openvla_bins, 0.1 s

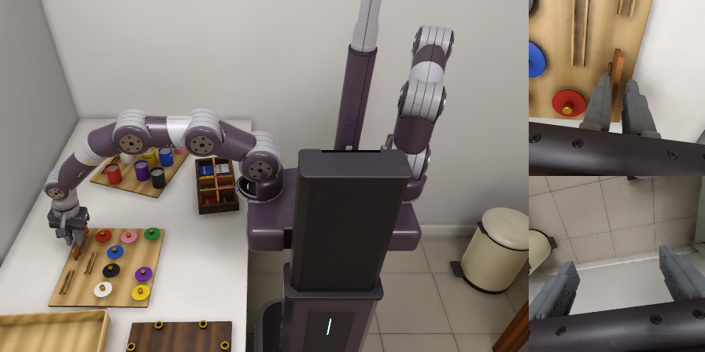R 445 -31 1479, -1 75 67, -100 0 -1, 94. L -558 188 1289, -11 75 66, -99 -9 -7, 18. Base. Camera 1072, 1 -74 -67

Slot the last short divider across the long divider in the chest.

128 128 128 128 128 128 255 128 131 131 128 128 128 49 128 128 128
